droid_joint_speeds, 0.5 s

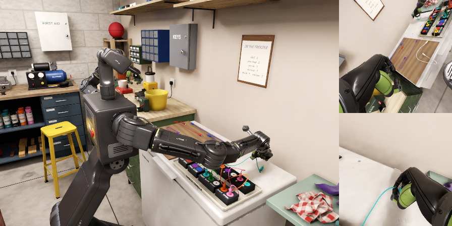R joints 71 38 -67 47 89 -48 7, 688 -299 61, 0 37 -93, 100 0 0, 0, tips 18 37 106, 20 49 107, 7 45 62, -10 43 56, -22 42 51. L joints 99 94 -50 111 115 -99 -2, 301 400 367, -1 0 -100, -87 50 0, 12, tips 18 -28 106, 18 -66 108, 7 -44 74, -10 -40 66, -22 -39 59. Torso joints 429. Base. Camera -212 -937 686, 47 81 -34, 86 -50 0

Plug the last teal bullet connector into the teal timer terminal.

[-0.19, 0.17, -0.05, 0.40, -0.15, 0.17, 0.28, 1.00, 0.000, 0.000, 0.000, 0.000, 0.000, 0.000, 0.000, 0.000, 0.000, 0.000, 0.000, 0.000, 0.000, 0.000, 0.000, 0.00, 0.00, 0.00, 0.00, 0.00, 0.00, 0.00, 0.88, 0.000, 0.000, 0.000, 0.000, 0.000, 0.000, 0.000, 0.000, 0.000, 0.000, 0.000, 0.000, 0.000, 0.000, 0.000, 0.000, 0.000, 0.000, 0.000]
